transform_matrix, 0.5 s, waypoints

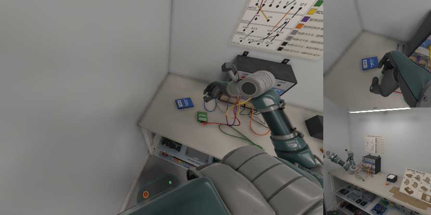R 382 -360 201, 19 54 -82, 77 -60 -22, 16, tips 17 25 106, 17 69 108, 6 44 75, -10 40 66, -22 39 60. Base. Camera 118 -32 632, 54 -21 -82, -37 -93 0
matrix: 0.613 0.768 0.187 0.382 0.587 -0.601 0.543 -0.360 0.529 -0.223 -0.819 0.201; gripper: 0.016; thumb: 0.017 0.025 0.106; index: 0.017 0.069 0.108; middle: 0.006 0.044 0.075; ring: -0.010 0.040 0.066; little: -0.022 0.039 0.060
base: 0.000 0.000 0.000

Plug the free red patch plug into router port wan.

matrix: 0.621 0.756 0.206 0.340 0.608 -0.631 0.481 -0.397 0.494 -0.174 -0.852 0.186; ring: -0.010 0.040 0.065
base: 0.000 0.000 0.001
